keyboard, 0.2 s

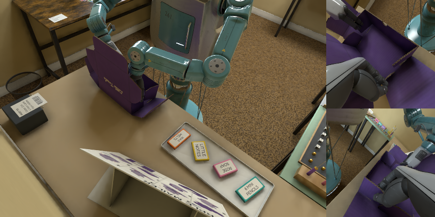R -171 728 869, -1 100 0, 71 0 -70, 0, tips 15 38 124, 21 51 126, 4 52 124. L -47 713 655, 31 82 -49, 66 -55 -51, 0, tips 14 -36 122, 22 -45 124, 4 -42 118. Base. Camera 790, 6 76 65, 100 -8 0

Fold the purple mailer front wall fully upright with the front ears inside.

R> a3 f6 s3
